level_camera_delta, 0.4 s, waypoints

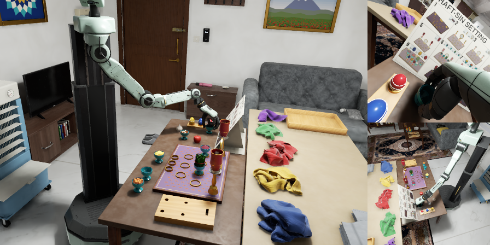R 226 809 1871, 0 100 -1, 97 0 -26, 55, tips 19 16 149, 31 91 150, 8 91 150, -13 48 80. Base. Camera 1642, 2 39 92, 100 -5 0

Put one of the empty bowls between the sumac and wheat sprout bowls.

R500500500500500500483t501518498i499492499m500491498r500500496 B500500500
